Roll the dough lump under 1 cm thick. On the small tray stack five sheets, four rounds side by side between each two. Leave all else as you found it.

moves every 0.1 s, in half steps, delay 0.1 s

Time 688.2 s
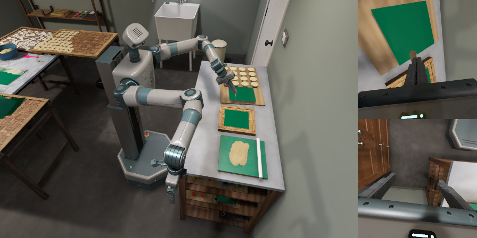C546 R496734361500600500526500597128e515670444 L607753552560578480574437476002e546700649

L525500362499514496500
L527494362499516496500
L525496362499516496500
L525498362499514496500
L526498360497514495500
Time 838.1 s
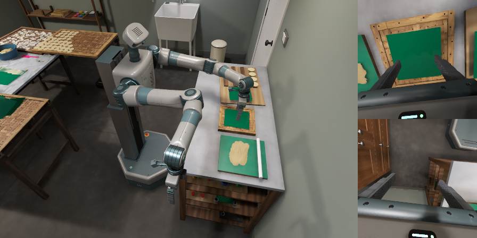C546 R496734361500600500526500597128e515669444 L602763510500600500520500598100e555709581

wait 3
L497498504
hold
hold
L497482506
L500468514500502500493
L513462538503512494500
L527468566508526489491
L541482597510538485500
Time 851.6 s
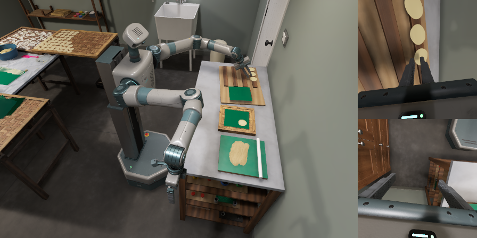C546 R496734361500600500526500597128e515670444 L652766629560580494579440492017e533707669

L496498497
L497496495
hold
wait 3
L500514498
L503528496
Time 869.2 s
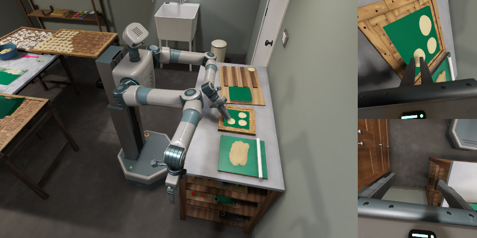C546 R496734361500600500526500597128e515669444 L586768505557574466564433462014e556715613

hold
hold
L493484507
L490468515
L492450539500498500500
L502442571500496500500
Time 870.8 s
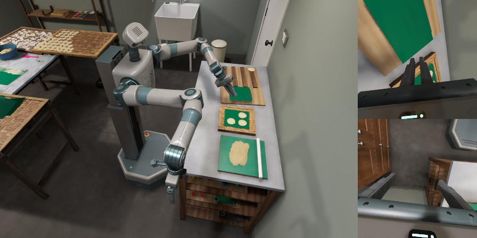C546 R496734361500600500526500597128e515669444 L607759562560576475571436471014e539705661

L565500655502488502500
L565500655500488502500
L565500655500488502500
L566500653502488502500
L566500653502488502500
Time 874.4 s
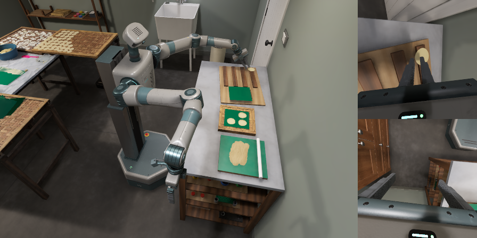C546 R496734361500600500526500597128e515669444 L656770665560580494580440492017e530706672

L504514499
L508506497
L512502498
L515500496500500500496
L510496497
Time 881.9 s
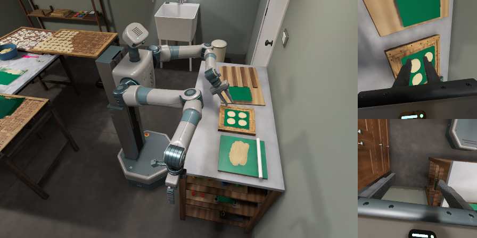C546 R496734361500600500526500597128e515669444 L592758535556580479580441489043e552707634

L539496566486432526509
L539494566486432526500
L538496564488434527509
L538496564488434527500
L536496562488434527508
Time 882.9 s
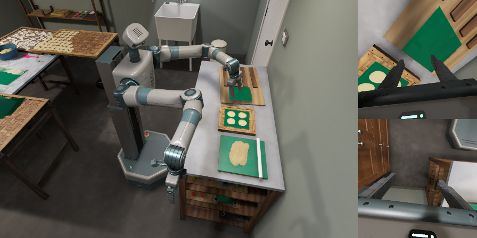C546 R496734361500600500526500597128e515670444 L609757561526596504563480575087e553706633

L536494558486434526509
L533498553488434527500
L530504547488436525503
L523518540491448519500
L519532535492460513500
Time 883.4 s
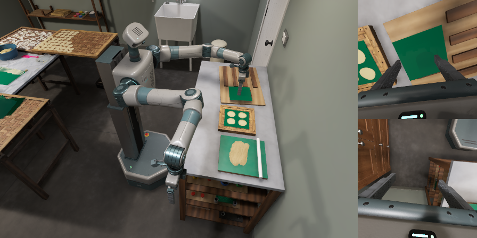C546 R496734361500600500526500597128e515669444 L617758572503600502520498598100e554705629

L513542524495478507500
L506544515
L501532506
hold
hold
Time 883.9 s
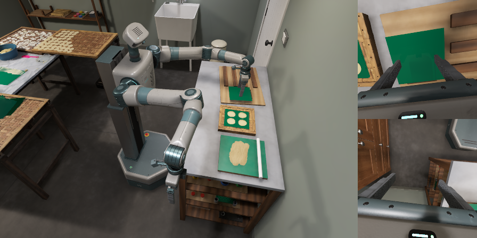C546 R496734361500600500526500597128e515669444 L619765575499600499510501599100e553709629

hold
L498498500
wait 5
L500506502
L502516502
L501524504
L500524502
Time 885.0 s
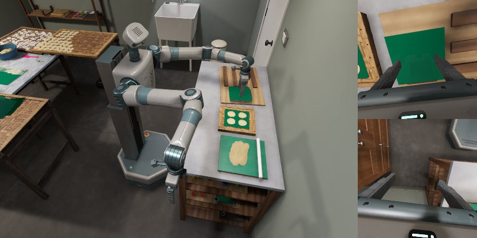C546 R496734361500600500526500597128e515669444 L619767575500600500510500599100e553710629

L500516502
L498510500
hold
L498510502500500500490
L498510502500500502490
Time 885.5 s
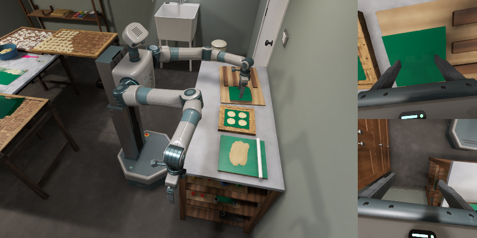C546 R496734361500600500526500597128e515669444 L619769576500600500510500599100e553711629

hold
L498510502500500502503
L498510502500500500497
L498504502
L498500502500500500490
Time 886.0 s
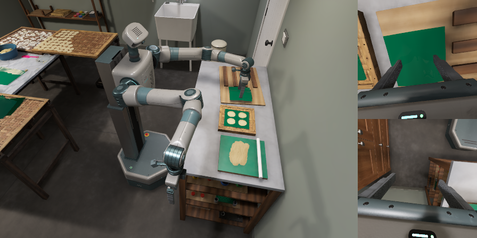C546 R496734361500600500526500597128e515669444 L619769575500600500510500599089e553711629

L498498502500500500490
L496496501500500500490
L496498501500500500490
L496498501500500500490
L498498502500500500490
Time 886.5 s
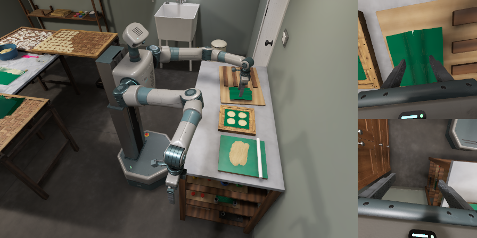C546 R496734361500600500526500597128e515669444 L619768576500600500510500599062e553711629

L498498502500500500490
L498498502500500500490
L498500500500500500490
L498500500500500500490
L498500500500500500490
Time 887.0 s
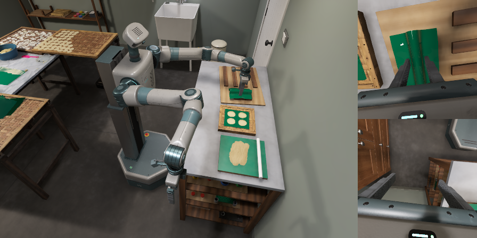C546 R496734361500600500526500597128e515669444 L619768576500600500510500599041e553711629

L498500502
L498500502500500500497
hold
hold
L498484502500500500504
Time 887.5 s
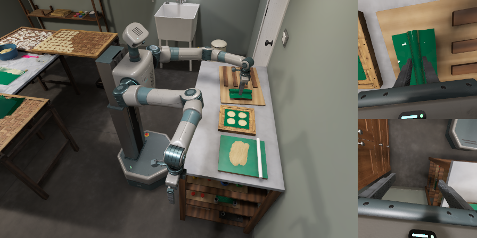C546 R496734361500600500526500597128e515669444 L619768576500600500510500599031e553711629

L498464500
L496430497e507460491
L494406487
L484410455
L475432418500502500500
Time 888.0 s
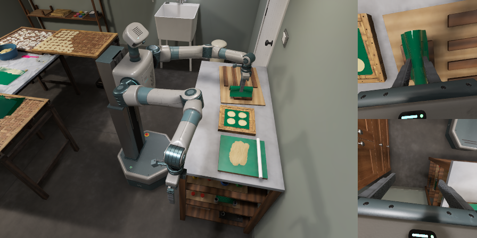C546 R496734361500600500526500597128e515669444 L619757575500600500510500599035e554706629

L467462386500504500500
L465480374500506500500
L462490369500506500500e515494409
L462494367500506500500e512494403
L462496367498506500500e510494398
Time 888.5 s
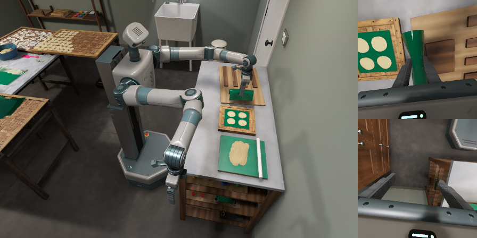C546 R496734361500600500526500597128e515669444 L612751548500600500514500599035e557701611

L462496367498506500500e507496392
L462496367498506500500e501496391
L462498369500506500500e496494386
L463504376500506500500
L465514388
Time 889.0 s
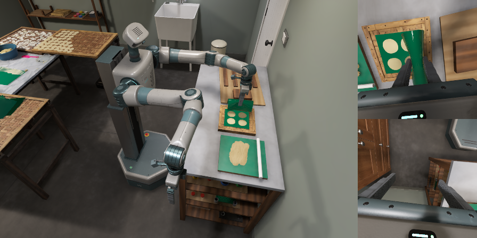C546 R496734361500600500526500597128e515669444 L604751520499600500518500598035e557700590

L475526422498504500500
L484534457
L494528485
hold
hold
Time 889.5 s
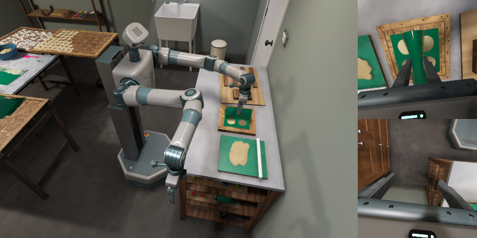C546 R496734361500600500526500597128e515669444 L601756510499600500520500598035e556703581

hold
hold
hold
hold
L497498506
L497498506
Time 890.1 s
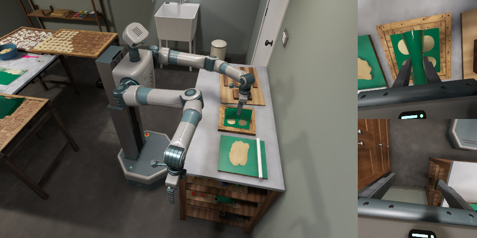C546 R496734361500600500526500597128e515669444 L601756510499600500520501598035e556703581

L497498506
hold
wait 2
L497504504
L497512504500500500503
L497518504
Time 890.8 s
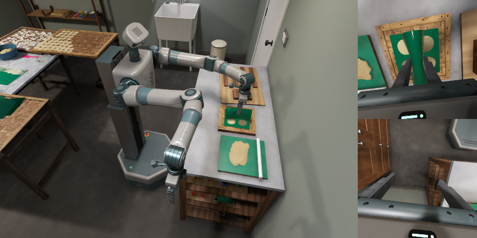C546 R496734361500600500526500597128e515669444 L601757510499600500520501598035e556704582

L498518502500500500513
L498518502
L498516502500500500513
L498516502
L498514502500500500519
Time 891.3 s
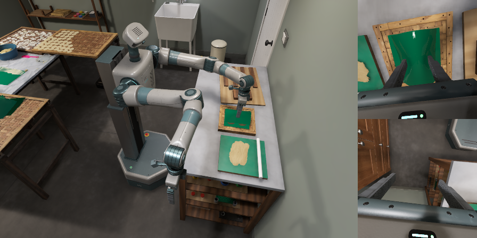C546 R496734361500600500526500597128e515669444 L601760510499600500520500598063e556706582

L498510502
L497506504500500498517
L497500504
L499494504
hold
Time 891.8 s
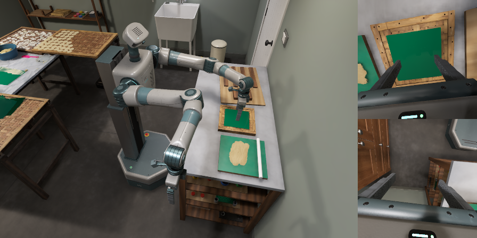C546 R496734361500600500526500597128e515669444 L601763510500600500520500598099e556707582

hold
hold
hold
L498486502
L495470503
L492442503
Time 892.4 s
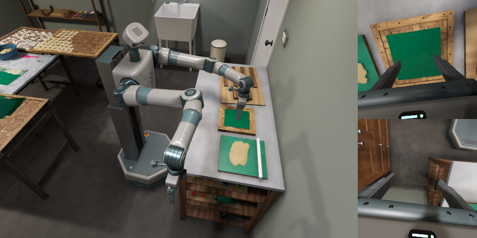C546 R496734361500600500526500597128e515669444 L601761510500600500520500598099e556706582

L485420504e502456500
L469404508e505448507
Re500502500 L452398511e507430525
L437404515e505420537
L433414519e502416541
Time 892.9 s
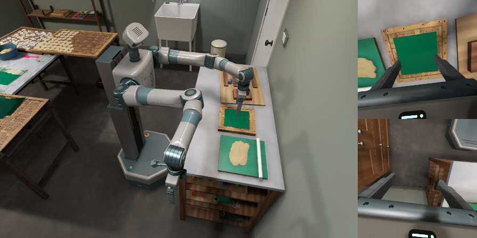C546 R496734361500600500526500597128e515669444 L596745511500600500520500598099e557694586

L441434516e500430532
L456456512e497448522
L475476507
L487488504
hold
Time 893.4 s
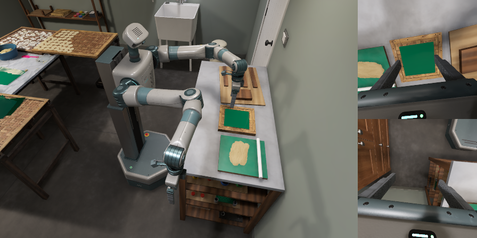C546 R496734361500600500526500597128e515669444 L587734513501600500520500598099e557683591

L495498503500500502500
hold
hold
hold
hold
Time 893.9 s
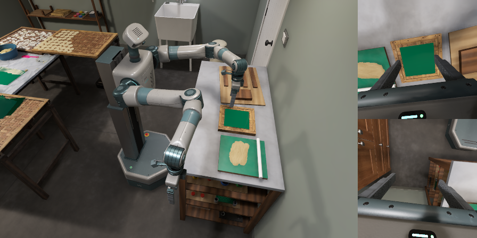C546 R496734361500600500526500597128e515669444 L587733513500600500520500598099e557683591

hold
hold
hold
hold
hold
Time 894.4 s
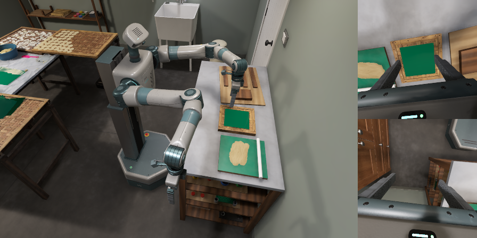C546 R496734361500600500526500597128e515669444 L587734513499600500520500598099e557683591

done
